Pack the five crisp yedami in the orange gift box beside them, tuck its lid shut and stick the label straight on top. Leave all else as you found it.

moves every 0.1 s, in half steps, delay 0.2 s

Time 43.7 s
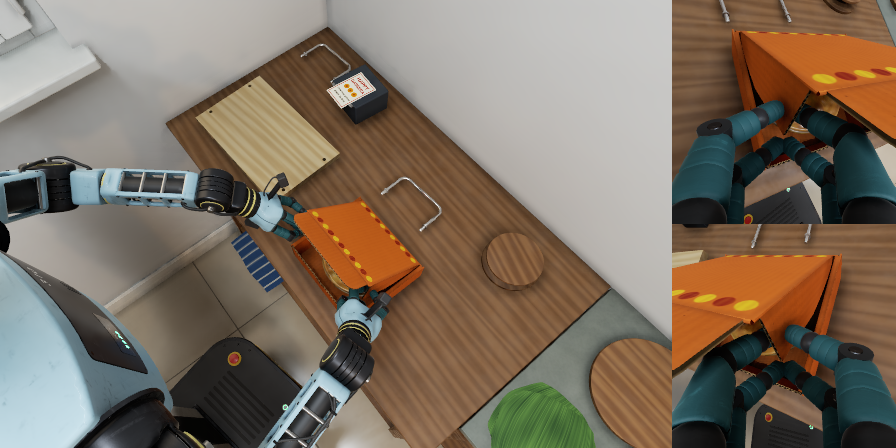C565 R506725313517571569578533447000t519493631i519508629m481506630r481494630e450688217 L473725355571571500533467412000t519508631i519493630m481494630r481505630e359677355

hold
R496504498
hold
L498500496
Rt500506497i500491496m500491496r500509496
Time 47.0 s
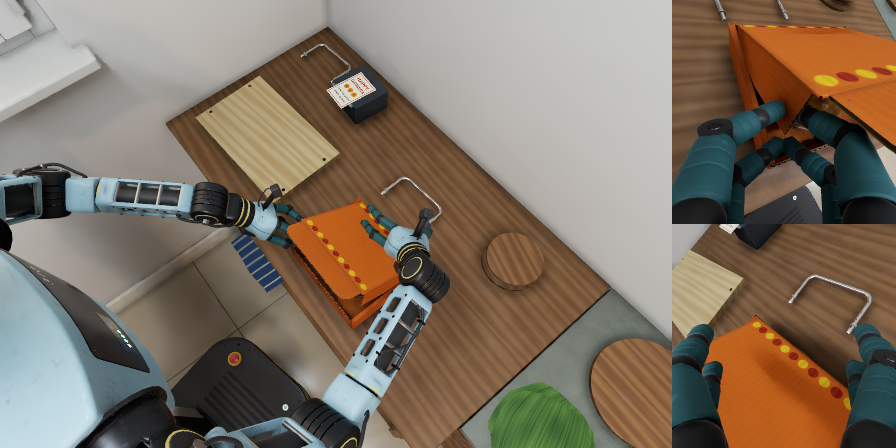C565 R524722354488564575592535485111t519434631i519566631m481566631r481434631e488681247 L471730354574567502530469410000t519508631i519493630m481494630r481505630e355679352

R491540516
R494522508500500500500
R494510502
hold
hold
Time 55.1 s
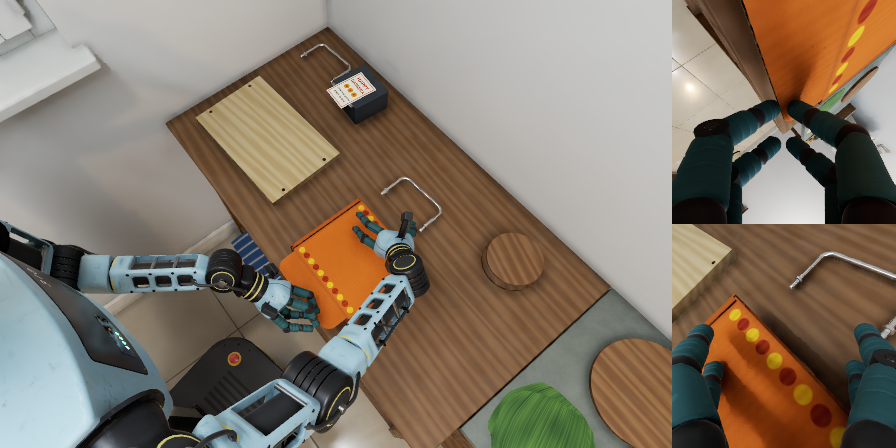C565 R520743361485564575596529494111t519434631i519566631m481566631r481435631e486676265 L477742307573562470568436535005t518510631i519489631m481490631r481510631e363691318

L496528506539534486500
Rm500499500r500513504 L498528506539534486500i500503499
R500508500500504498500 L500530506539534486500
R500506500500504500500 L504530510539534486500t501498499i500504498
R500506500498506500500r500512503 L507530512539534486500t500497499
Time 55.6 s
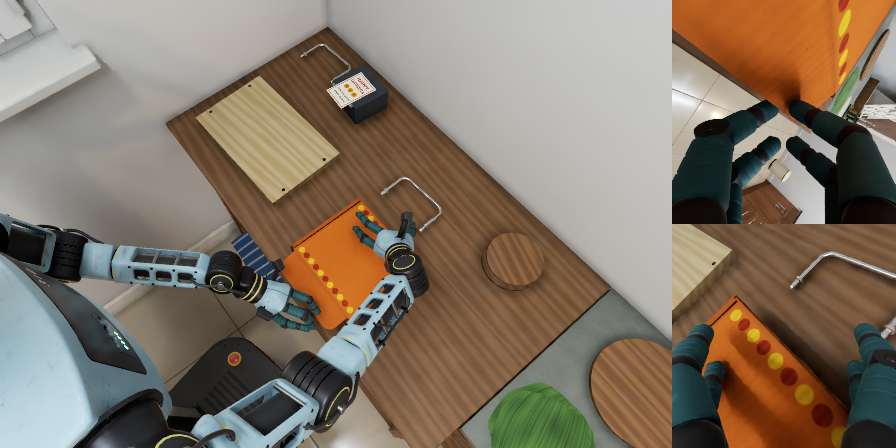C565 R520743361485564575595529494111t519434631i519566631m481567631r481436632e486676265 L476746307573561471564423501007t518512632i519488632m481490631r481510631e363690325

R500504498 L511530517539534486500t500496499i500505498
R500504498498506500500m500499501r500511503 L511530519539534486500
R502502496500506502500r500509503 L511528519539532486500t500496499i500508497
Rr500508503 L511524517535528488500
R500498494500508504500m500498501r500507502 L511510515524520493500t500495499i500510496
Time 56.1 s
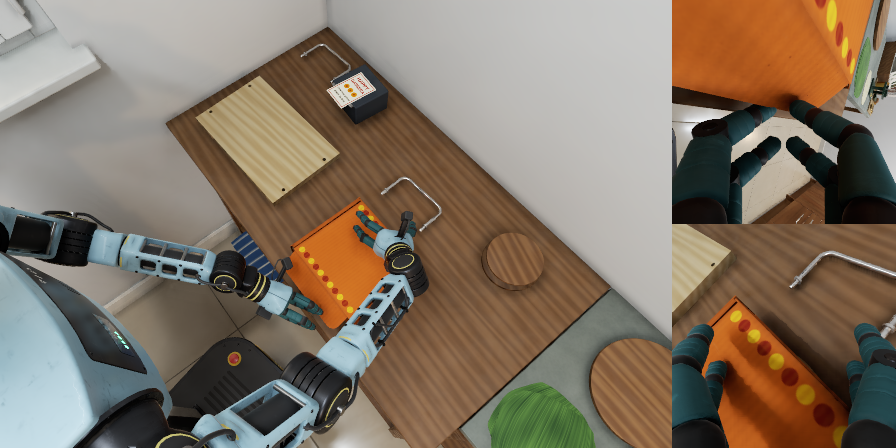C565 R520743361486564575595530492111t519434631i519566631m481567631r481438632e485677264 L477751309574561470552421467010t518512631i519486632m481490631r481510631e367688333

R500492490500510508500r500505502 L512494511514512497500t501494499
R499486486498512510500r500503501 L510482508i500510496
R499482484497512512500r500500501 L510472506i500511496
R499480482497512512500m500497501r500493498 L510468506t501495498i500513495
R497482484499512512500r500492497 L510466506504500498500
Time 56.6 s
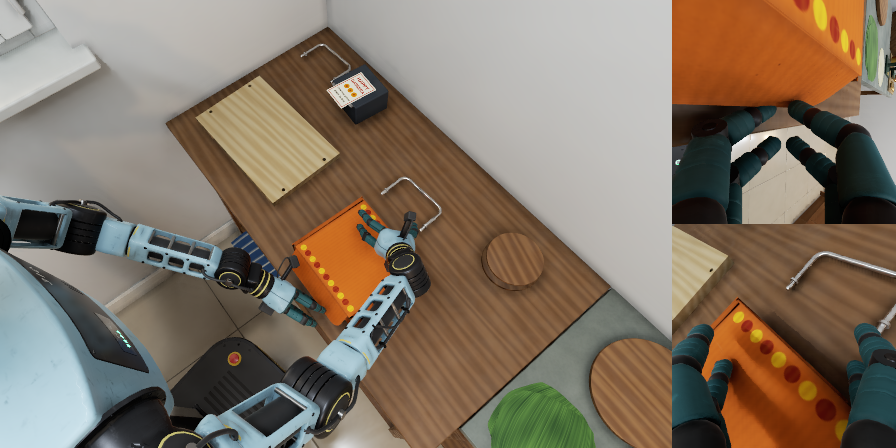C565 R521742361487564575594533488111t519434631i519566631m481567631r481443634e485678262 L478753312573561470542425449008t518510631i519485632m481490631r481510631e370686337

R497488488500510510500r500493497 L510466506504502498500i500514494
R496494490 L512464509506502498500i500515494
L514462511506504498500t501496499i500516493
R496500494m500496501 L516464511506506496500i500516493
L517468513508506496500i500514494
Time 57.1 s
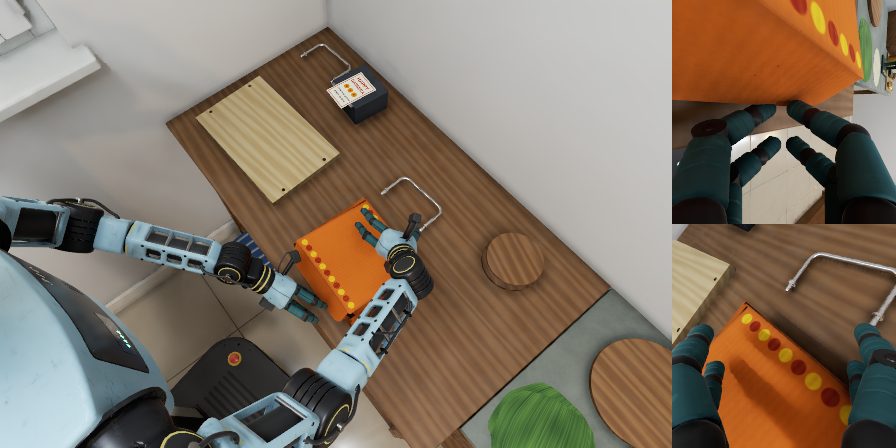C565 R521738359487564576591538483111t519434631i519566631m481567631r481435632e485680258 L480747313573562470541426447008t519510631i519486632m481490631r481510631e369686338

L519474515508506496500t500499499
Li500505498
Rm500497502 L510490506i500498501
L506494502t500499500i500495502
Li500495502
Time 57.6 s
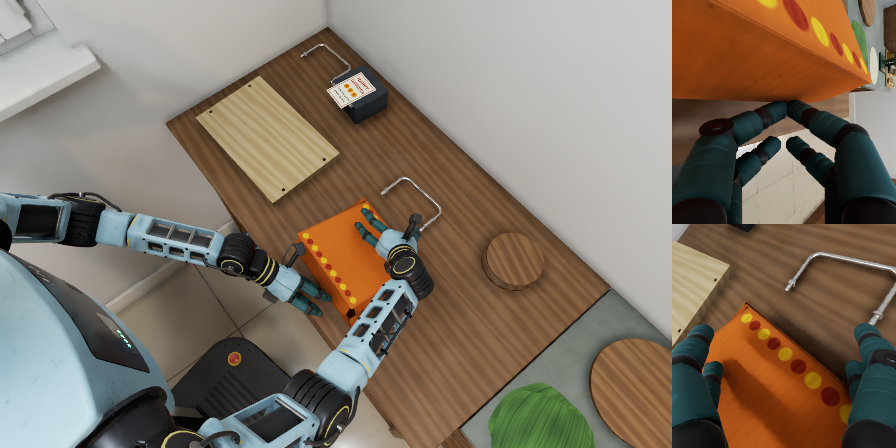C565 R521738358487564576590539483111t519434631i519566631m481566631r481434631e485680258 L483742315573562470538428442000t519509630i519496629m481490631r481510631e370685341

Lt500501501i500494502
hold
L500498500498498500500i500494502
R496502498 L502496500490492504500t500501500i500494503
R494504500m500497501 L506494500482484507500i500493503
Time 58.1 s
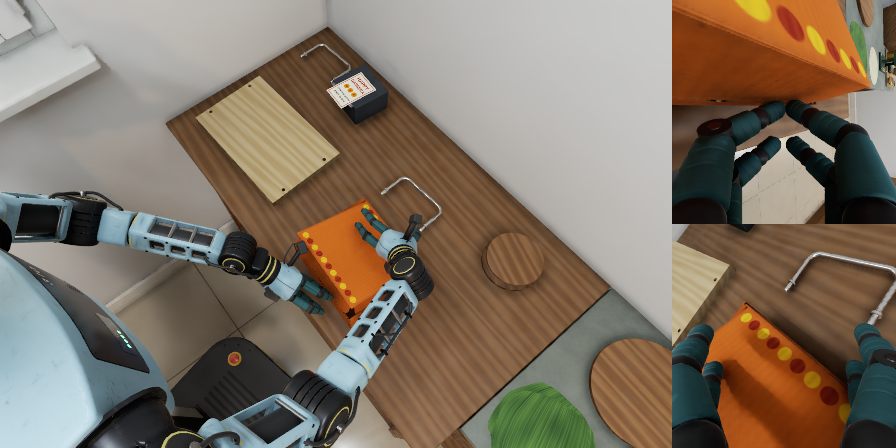C565 R521738358487564576591539482111t519434631i519566631m481566631r481434631e485680258 L483742316573562471537428441000t519509631i519493630m481490631r481510631e370685341

R494506500500500500500 L508492498473478511500t500501500i500493503
R494508502 L510492498467472513500
R494508502500498498500 L512490501465470514500t500502500
R494510502 L512490501463468514500i500499500
R494510502500498500500 L514488503463468514500i500501500
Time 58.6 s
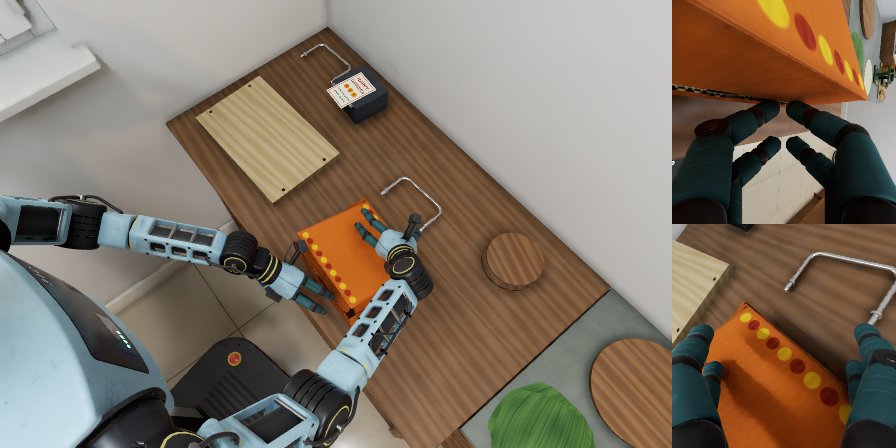C565 R521739358487564575591538483111t519434631i519566631m481566631r481434631e485680258 L484741316573562470546424454005t518509631i519488632m481490631r481510631e371686339

R494510504502498500500 L514488503463468514500t501502501i500501499
R494512504502496498500 L514488503463468514500i500502499
R492516506502496494500m500497500 L512492503463468514500
R492520508500494492500 L504498498465470514500
R490522508500494490500 L496502494469474513500t501503502i500501500
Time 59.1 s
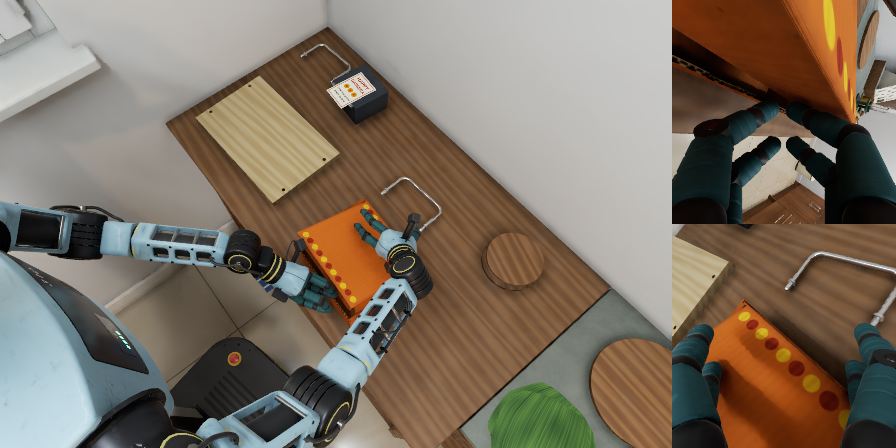C565 R521740359487564575592537485111t519434631i519566631m481566631r481433631e485679260 L487739316573562470560422484004t518509630i519488632m481490631r481510631e372687334

Rr500504502 L496502496478482509500
Rm500501500r500505502 Lt502505502
Rr500506503 Lt501506502
Rm500501500r500508503 Lt501507502
Rm500501500 Lt501508502
